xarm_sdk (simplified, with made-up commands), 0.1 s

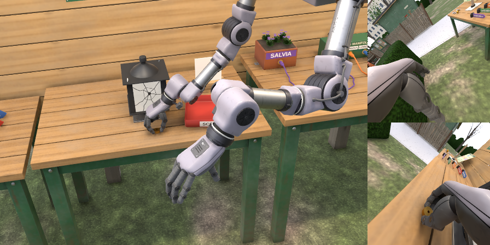R 488 -274 17, 0 0 -100, 98 -19 0, 21, tips 15 29 124, 22 64 125, 5 65 125, -12 42 56, -28 40 51. L 592 425 346, 0 0 -100, -100 0 0, 96, tips 15 12 123, 26 -105 124, 5 -106 125, -16 -106 122, -40 -102 103. Base. Camera 846 1102 1026, -27 -78 -57, -93 36 -4
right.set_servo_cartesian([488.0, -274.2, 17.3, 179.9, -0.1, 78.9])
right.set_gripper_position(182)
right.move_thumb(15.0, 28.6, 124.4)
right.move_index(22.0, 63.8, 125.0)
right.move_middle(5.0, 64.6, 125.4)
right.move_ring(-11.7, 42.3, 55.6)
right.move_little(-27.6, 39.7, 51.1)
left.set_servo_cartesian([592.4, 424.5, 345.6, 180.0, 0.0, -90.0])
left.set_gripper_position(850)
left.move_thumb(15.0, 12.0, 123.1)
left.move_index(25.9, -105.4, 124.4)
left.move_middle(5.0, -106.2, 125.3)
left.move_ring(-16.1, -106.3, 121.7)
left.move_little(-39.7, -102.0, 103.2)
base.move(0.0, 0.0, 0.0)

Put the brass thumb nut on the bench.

right.set_servo_cartesian([488.0, -274.2, 19.0, 179.9, -0.1, 78.9])
right.set_gripper_position(188)
right.move_thumb(15.0, 27.8, 124.4)
right.move_index(22.0, 64.7, 125.1)
right.move_middle(5.0, 65.4, 125.4)
right.move_ring(-11.6, 42.3, 55.6)
right.move_little(-27.4, 39.8, 51.0)
base.move(0.0, -0.1, 0.0)
